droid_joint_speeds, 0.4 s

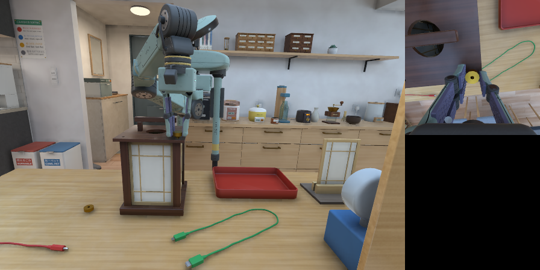R joints 28 108 -74 64 100 -112 -139, 814 67 1047, 0 0 -100, -1 100 0, 24. Torso joints 613. Base. Camera 1322 183 1159, -97 -10 -24, -11 99 3

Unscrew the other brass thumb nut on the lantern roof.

[0.01, 0.03, -0.04, -0.01, 0.04, 0.02, -0.08, 0.67, -0.004, 0.000, 0.000, 0.000]
